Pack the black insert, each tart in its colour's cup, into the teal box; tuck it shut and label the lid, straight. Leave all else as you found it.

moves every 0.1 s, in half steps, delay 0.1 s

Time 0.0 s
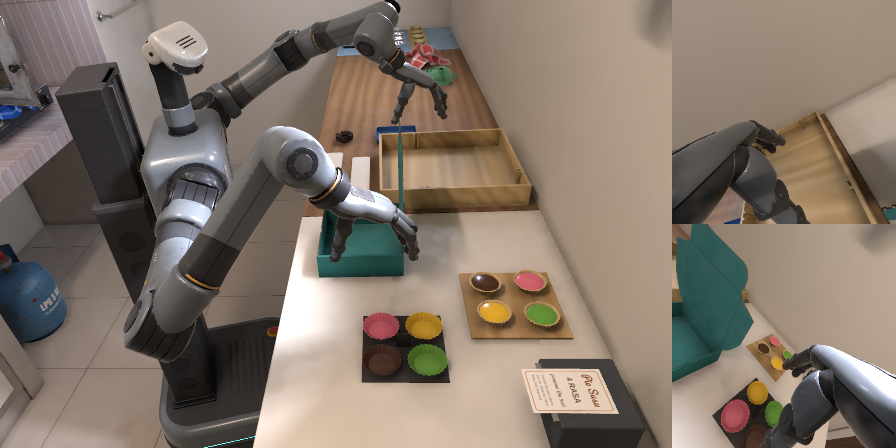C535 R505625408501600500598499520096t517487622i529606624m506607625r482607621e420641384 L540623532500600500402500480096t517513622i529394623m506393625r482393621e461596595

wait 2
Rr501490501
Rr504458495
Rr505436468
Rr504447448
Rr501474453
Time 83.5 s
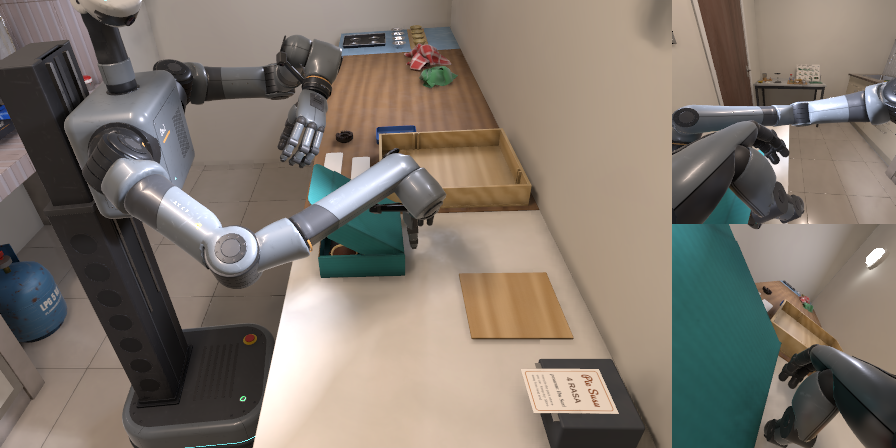C535 R532667474503599513517486598055t516511623i527582625m506583625r484582621e446631413 L464617485444580478470505595055t517489624i527418625m506417624r484417621e448616593

hold
R494502498 L482522498500500490500
R489504498 L471544497498500482500e483510525
R488504497 L482544498
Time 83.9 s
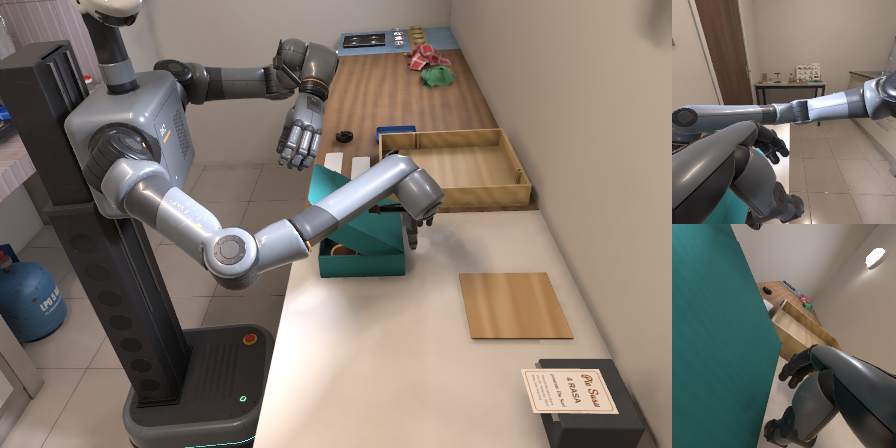C535 R531667474503599513517486598055t516511623i527582625m506583625r484582621e446632413 L462620485448583478471507595055t517489624i527418625m506417624r484417621e447617594

R488504497 L503534499500500500500
R488508497 L510532500501500503500
R489508495 L507530500
R492504497 L498528499501500496500
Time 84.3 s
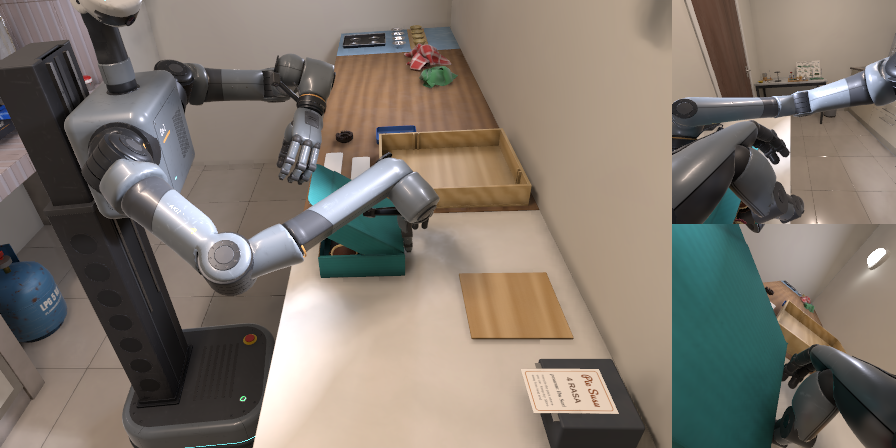C535 R528668473503599513518486597055t516511623i527582625m506583625r484582621e444633411 L462628485450584478471508595055t517489624i527418625m506417624r484417621e445620596

L493526500499500494500
L492528502499500494500
Rt501500501 L496530502502500494500
L497536501500500493500
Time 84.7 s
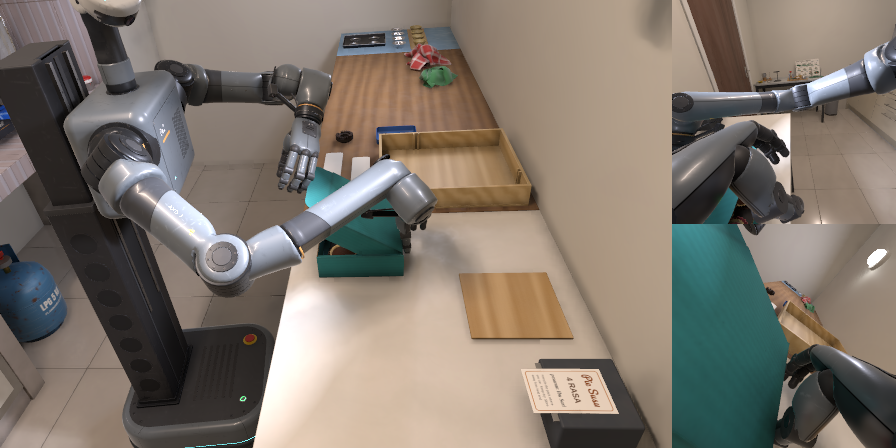C535 R528669473503599513517486598055t516511623i527582625m506583625r484582621e443633410 L461634485453585477472510595055t517489624i527418625m506417624r484418621e444623598

Rt502500501 L497540501500498490500
L501542503502498487500r500497500
Rt503501500 L508542503501498484500r500496500
Rt504501500 L514542500500496483500r500495500
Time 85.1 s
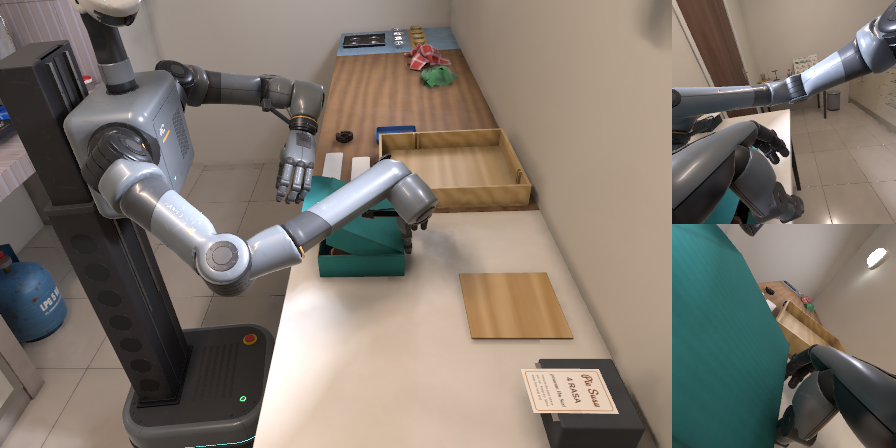C535 R528668473503599513518486597056t515510624i527583625m506583625r484582621e443633410 L459642485461589478474513596055t517489624i527418625m506417624r485421621e441626600

L517540500500496483500r500495500
Rt504501500 L516536501501498481500r500496500
L516536501501500481500r500496500
L520534499499500480500
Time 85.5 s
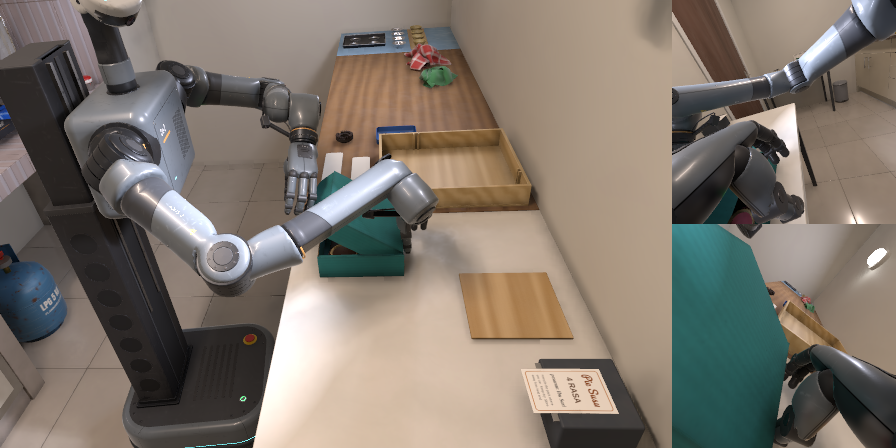C535 R528668473502599513517486598055t517511624i527583625m506583625r484582621e443633410 L463650485475594477475517595055t517489624i527418625m506417624r484417621e439628601

L523530498500500478500r500498500
Rt502500499 L524528500499498473500r500499500
L526526498498498467500
L527524499499500466500
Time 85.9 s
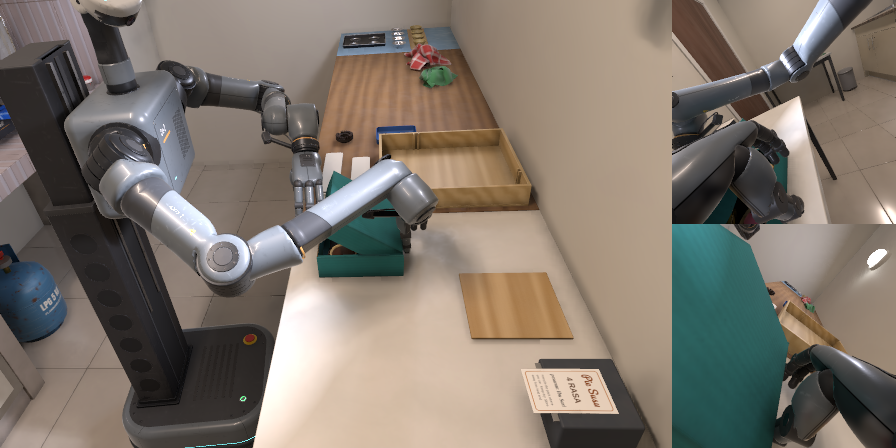C535 R528669473502599514517486598054t518512623i527583625m506583625r484582621e443633410 L469657485493597476478522595056t517489624i527418625m506417624r484415621e437631602

L526520498500500468500r500501500
L516512498499500480500
Rt501500501 L501502498499498494500
L478492497493490507500r500501500
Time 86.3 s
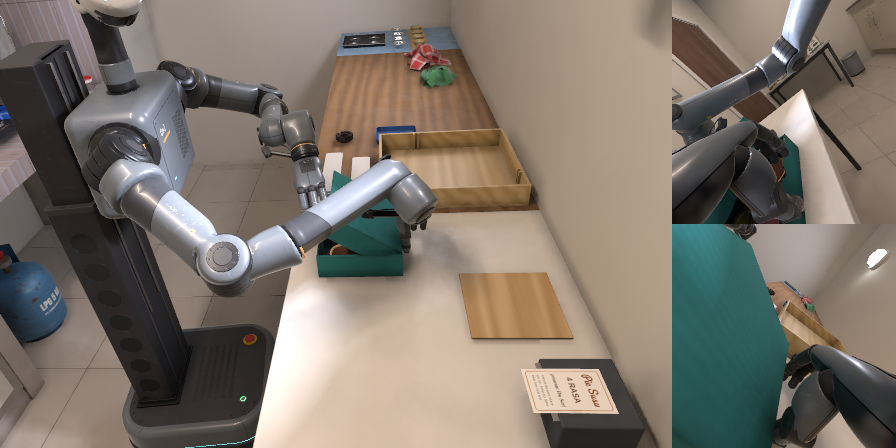C535 R528669473502599513517486598055t518511623i527583625m506583625r484582621e443633410 L474660484511596475483526595056t517489624i527418625m506417624r484416621e435634602

L456484494488482514500
L447474493486480517500r500501500
L450466492484480516500r500501500
L460458495484480516500
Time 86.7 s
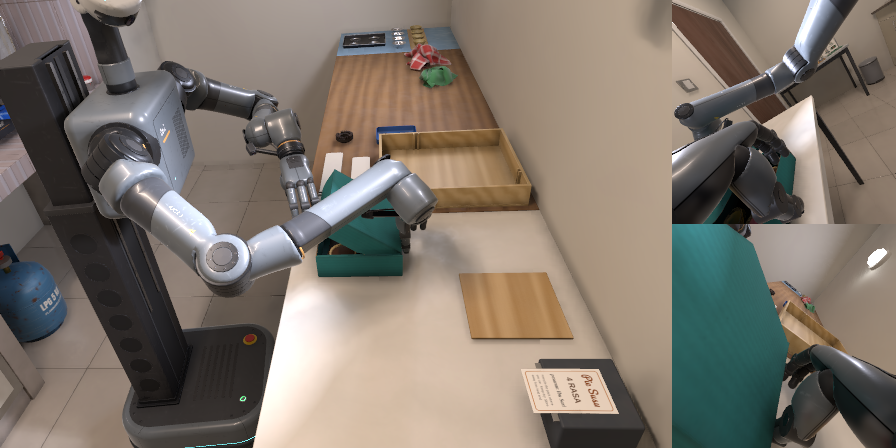C535 R528669473502599513517486598055t518511624i527583625m506583625r484582621e443633410 L464656483505595468468532589056t517489624i527418625m506417624r484417621e430639604

Rt500499500 L473448494487480515500
L494436494488482514500
Rt499500500 L517430492488484514500
L544444481489486512500
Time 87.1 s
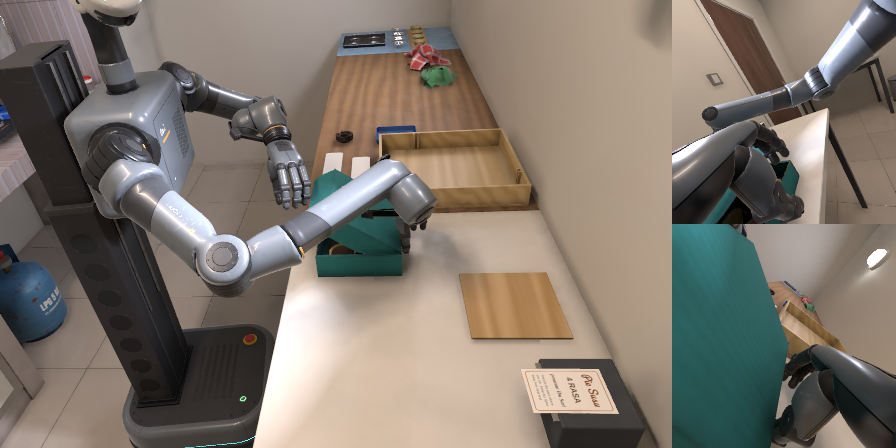C535 R528669473503599513517486598055t518511624i527583625m506583625r484582621e443633410 L461644482500591459452536580056t517489624i527418625m506417624r484417621e428643603

L565462472491486510500
L578470466491486510500
L578474466491486510500
L557482473493490507500
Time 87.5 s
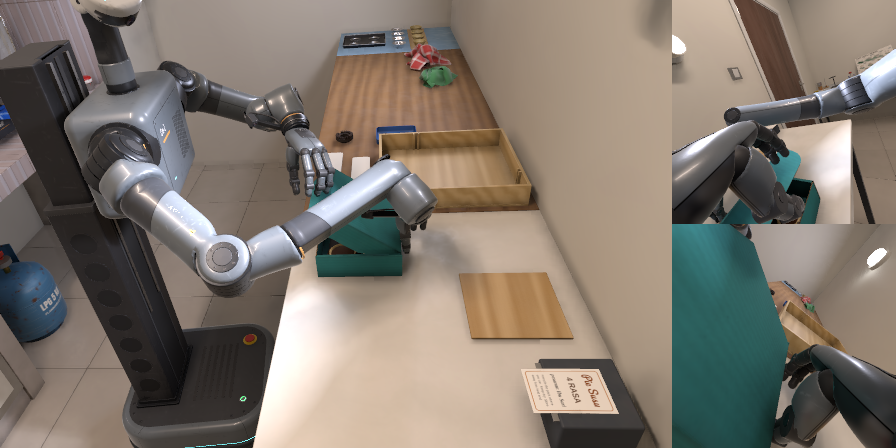C535 R528669473503599513517486598055t517511624i527583625m506583625r484582621e443633410 L475635475497588452441537572056t517489624i527418625m506417624r484417621e436641595

L534488485495494504500
L514494493
hold
hold
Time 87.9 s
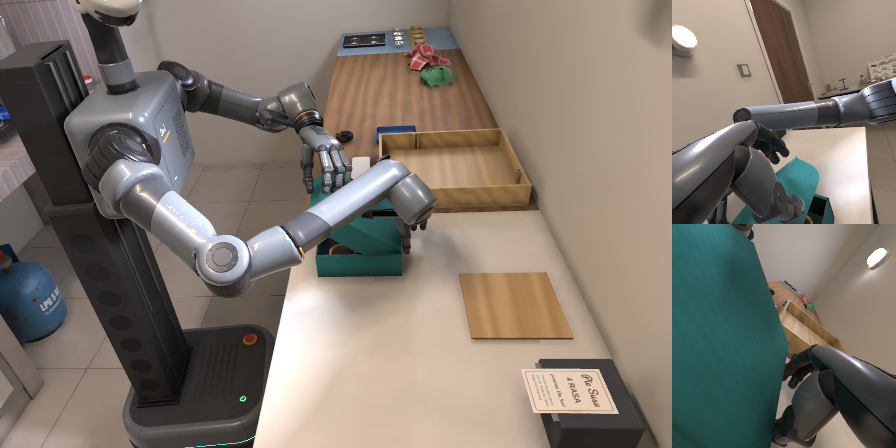C535 R528669473503599513518486598055t517511624i527583625m506583625r484582621e443633410 L481633472496586449437537568056t517489624i527418625m506417624r484417621e440640590

hold
L513510506499502504500
L523522508500504507500
L524530507
L518534502499500497500
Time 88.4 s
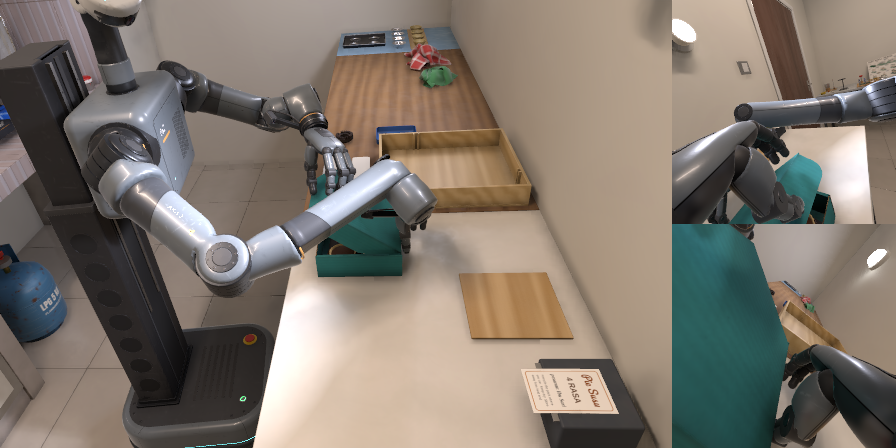C535 R528669473503599513517486597055t517511624i527583625m506583625r484582621e443633410 L483635473493586449437535569056t517489624i527418625m506417624r484417621e439640590

L513534499
L508532498501500496500
L506532499
L503532499499500497500
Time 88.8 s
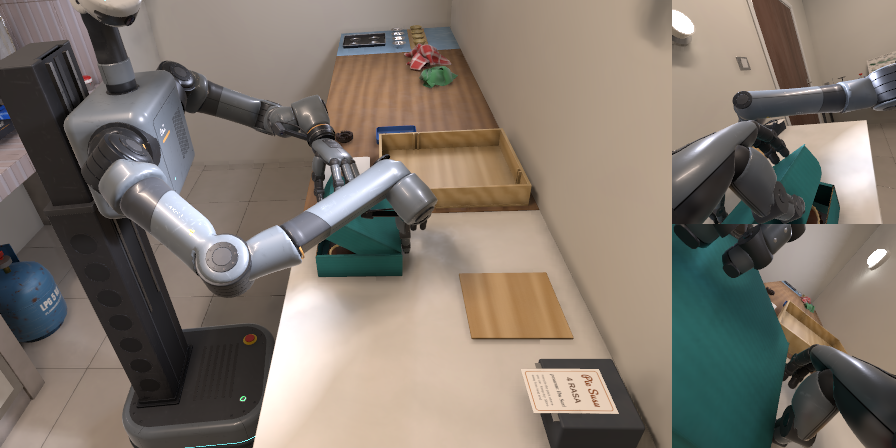C535 R527669473503599513517486598055t517511624i527583625m506583625r484582621e443633410 L486642473494586449438536569056t518490624i527418625m506417624r484417621e438642590

L500532500
L500532500t498499500
L497534501t498498500
L497534501
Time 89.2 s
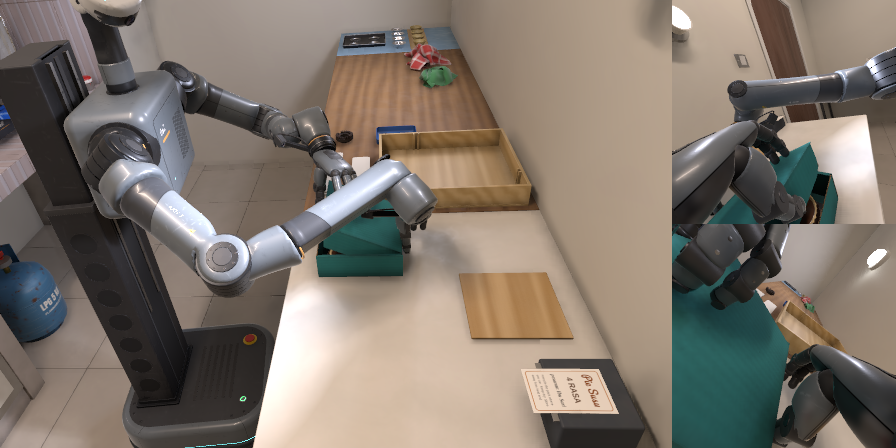C535 R528669473503599513517486598055t516511624i527583625m506583625r484582621e443633410 L487649473495586449438537569057t518490624i527418625m506417624r484417621e435645591

L494532501
L492528502t497497500
L483522500m500501500
L476514500m500502500e489506509
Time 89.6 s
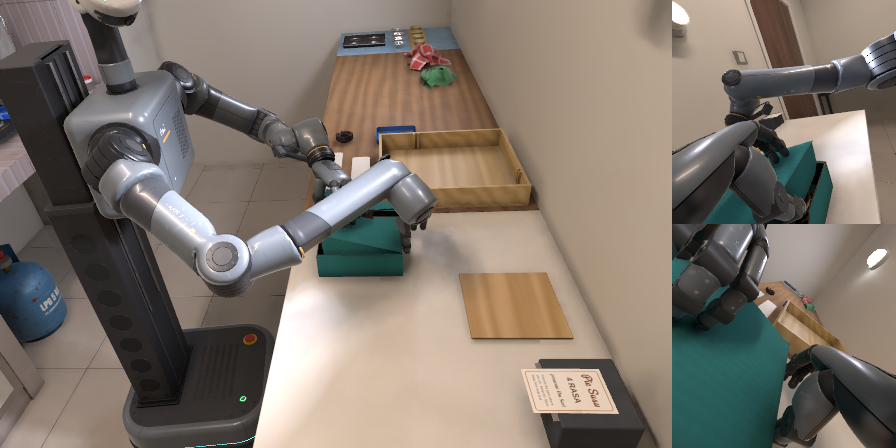C535 R528669473503599513517486598055t516511624i527583625m506583625r484582621e443633410 L485655473496586449438538569058t518491624i527418625m506416624r484417621e432648591

L473514501m500503500
R500498500 L478518500
R507484500500502500500 L486524500t501500500r500503500
R514474500500504500500 L493526500t502501500m500499500
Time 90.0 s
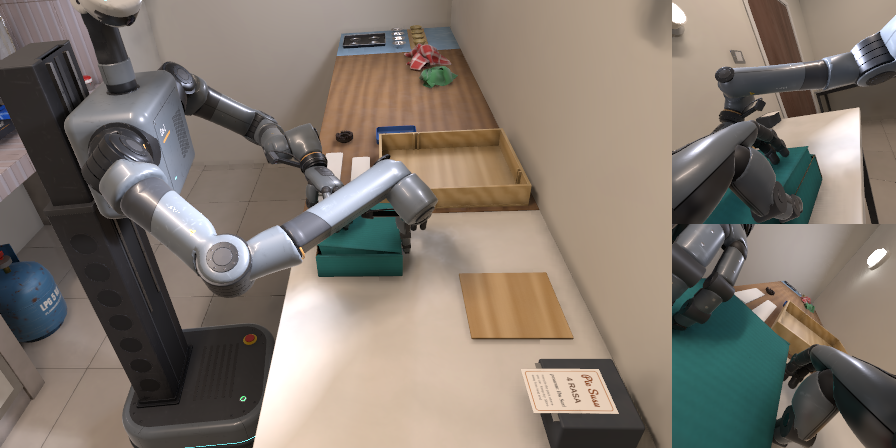C535 R528669473503599513517486598055t517511624i527583625m506583625r484582621e443633410 L481659473496586449438538569054t515488624i527418625m506418624r484416621e429650593

R512480501500504500500 L497518501m500499500
Lt501501500
Lr500502500
R500500500
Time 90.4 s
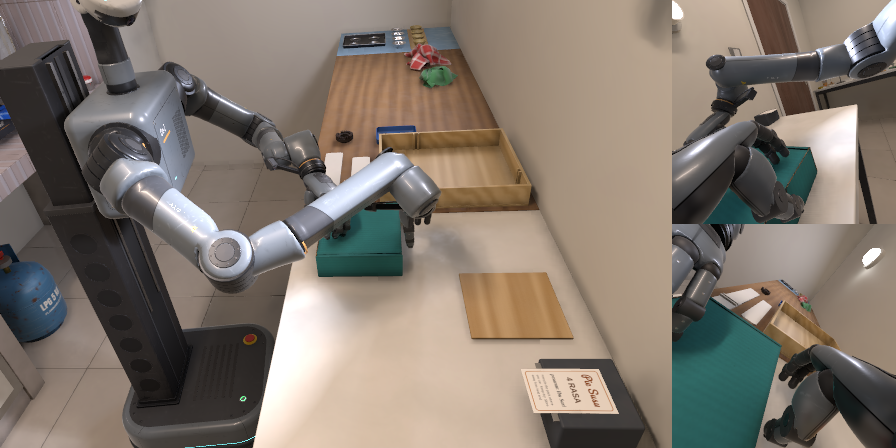C535 R530665473503599513520486597055t517511624i527583625m506583625r484582621e445632411 L480662473495586449438538569055t517489624i527418625m506417624r484417621e427652593

hold
Rt500498500i500503501m500495498r500499499
Rt500490501i501511502m500482489r501486495
Rt500482500i502518500m500468473r503466479
Rt500479498i502518498m500468461r503462459
Ri501512497m500480462r501473452
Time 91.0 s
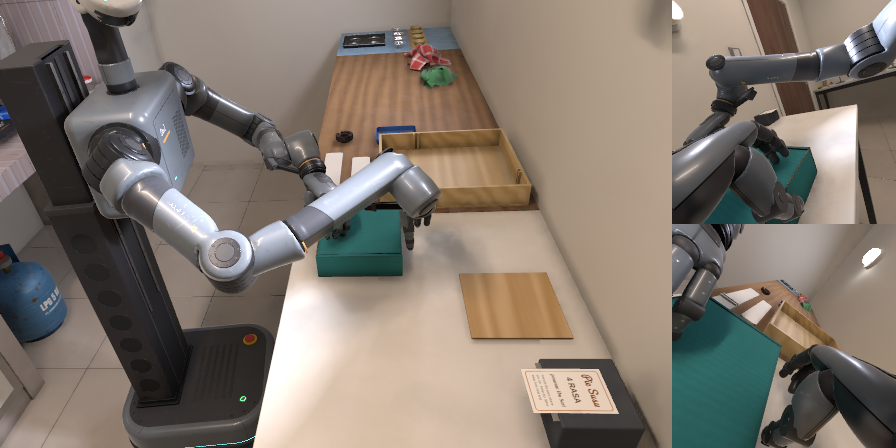C535 R530665473503599513520486597060t517502625i528594626m506564613r486567615e445632411 L480662473495586449438537569055t517489624i527418625m506417624r484417621e427652593

hold
Rm500499491
Rm500499497r500500496
R500494500t500502501i499492502 L500496500
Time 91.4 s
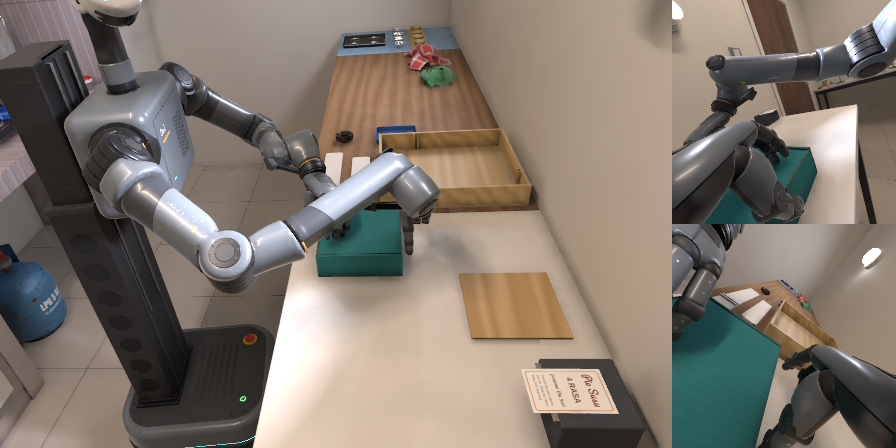C535 R530665473503599514520486597070t517488622i529605624m506544576r487540568e445632411 L480662473495586449438537569055t517489624i527418625m506417624r484417621e427652593

R507472500t500507502i499487502 L502474501
R513446499t500511501i498484501 L504450505500502500500
R506428499t500511501i499489500 L513448521506506499500r500499500
R496424492500502500500t500512500i499490500 L526460537512512496500
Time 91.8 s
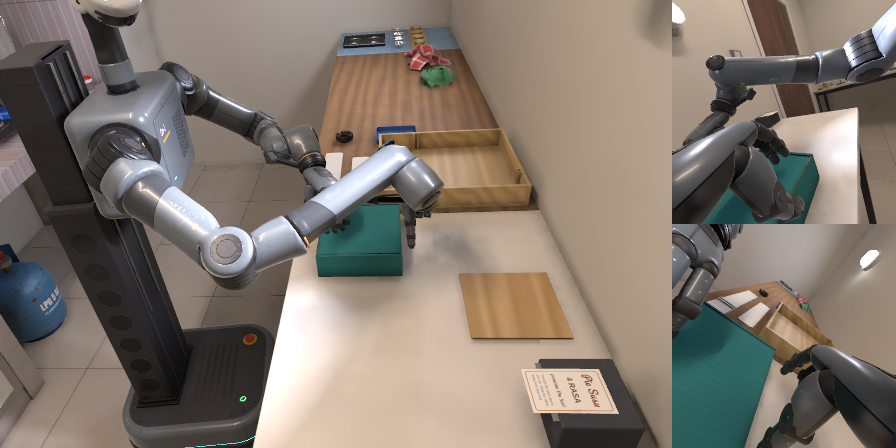C535 R531659473503599514519486597058t517494624i528593625m506543575r487540567e446629412 L480657474495586449439537570055t517489624i527418625m506417624r484419621e429650593

R495442468507514497500t500511500i499489500 L540474556517520492500
R503468439514528497500t500511500i499489500 L551486571520524492500r500499500
R508490414519538496500t500511500i499490500e442508439 L557488577523524491500
R509500397521546495500t500510500 L556488574524526492500
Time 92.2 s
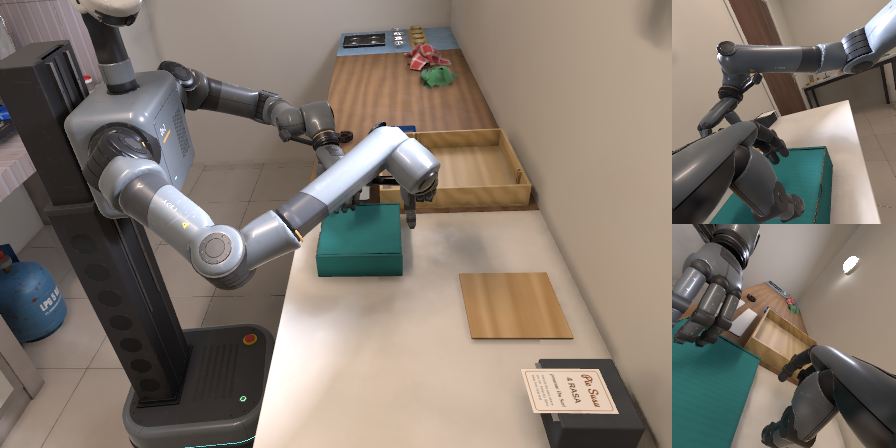C535 R531647467506598518529481594037t517507624i527579625m506543575r487540567e443627406 L488651486494592460450531581055t517489624i527418625m506417624r484418621e436635600

R511506391522548493500t500501500i500496499 L555486576524526492500
R511506394522548493500t501513498i499484496m500500498r500500498 L553486575523526491500
R512506397522546493500t500500499i500501500m500501500r500500499 L556490579523526491500
R513506395522546493500t500503500i500504501 L556490579524526492500
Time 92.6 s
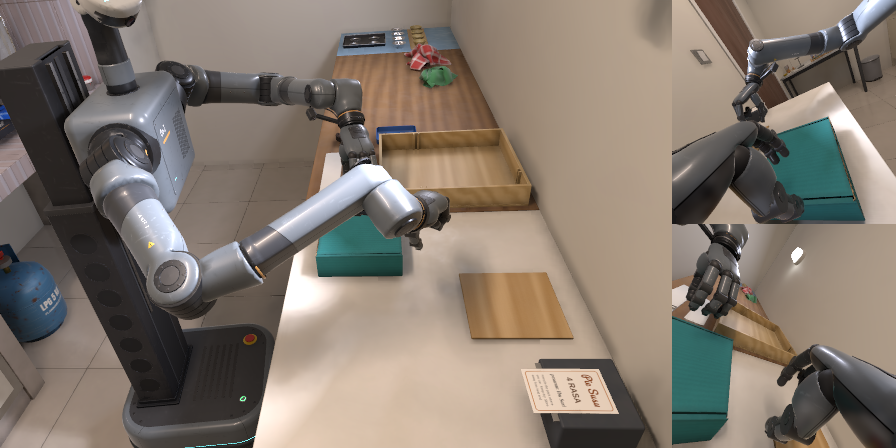C535 R534647444519594529558465574025t517516624i526570624m506543575r487540567e428629393 L500649502494597478468519593055t517489624i527418625m506417624r484417621e440624602

R512506397522548493500m500500501r500500501 L554490577524526492500
R513506395522548493500 L550488572523524491500
R512506397522548493500 L530492545513514495500
R512506397521548495500e457502485
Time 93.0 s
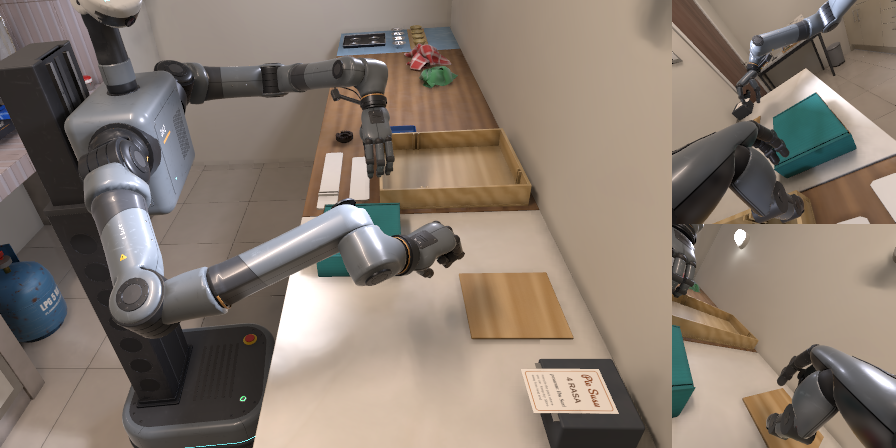C535 R537648422535587535577452543024t517518624i526574625m506544575r487540567e415633388 L512647520498600496488504599055t517489624i527418625m506417624r484417621e444617600

R512506397521548495500 L502500501503500499500
R512504397522548493500
R512506400522548493500
R514506401522548493500
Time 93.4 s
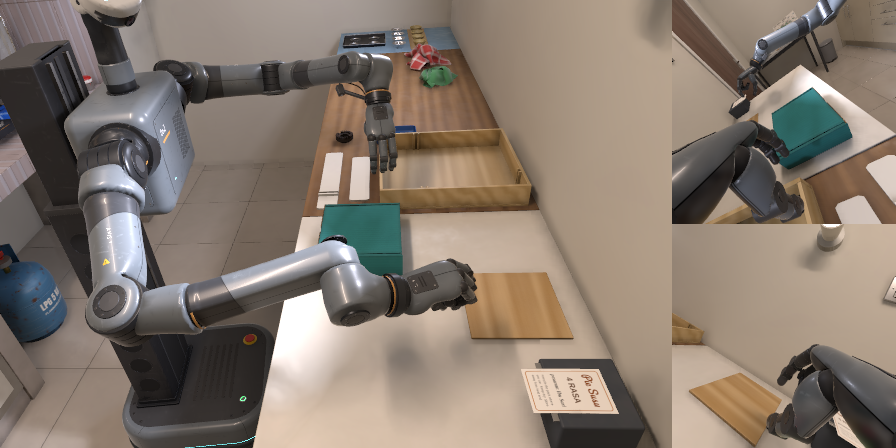C535 R540648399551579533583444505024t517518624i526574625m506544575r487540567e407634386 L513646522498600499490501599055t517489624i527418625m506417624r484417621e445616599

R514506401522548493500
R514506401522548493500
R514508404522550493500
R518514413519546493500
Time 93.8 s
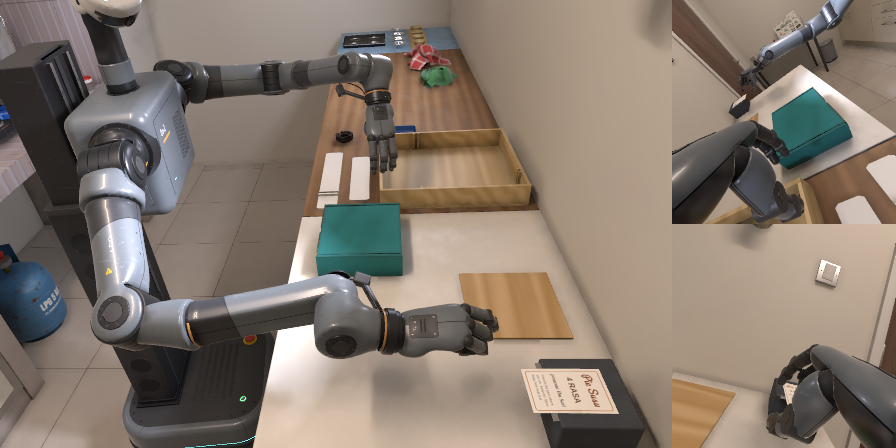C535 R543649377565571526575443467024t517518624i526574625m506544575r487540567e406642390 L513646522499600499489501599055t517489624i527418625m506417624r484417621e445616599

R521530440512532496500
R524540468506516499500
R521534487
R512522496
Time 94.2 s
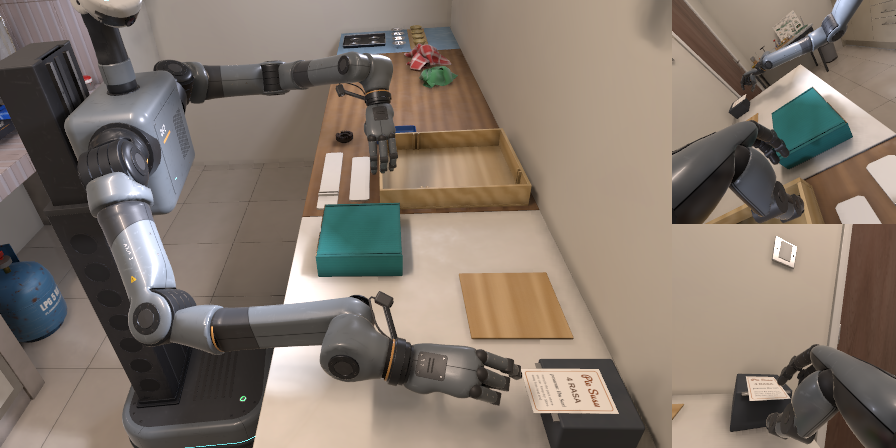C535 R547654362572567517563446444024t517518624i526574625m506544575r487540567e414650400 L513646522499600499489501599055t517489624i527418625m506417624r484417621e445616599

R506510502
hold
hold
R500500500
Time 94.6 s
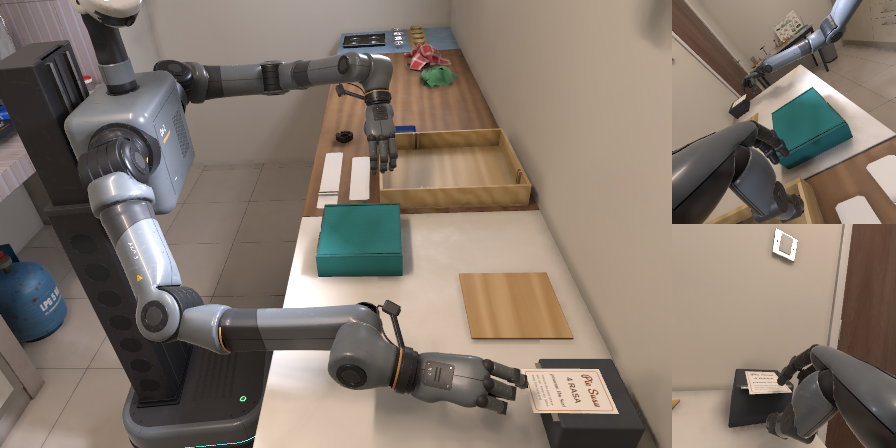C535 R549657362573567516563446444024t517518624i526574625m506544575r487540567e416651401 L513646522499600499489501599055t517489624i527418625m506417624r484417621e445616599

R503502499
R516506501
R529510503
R535508502
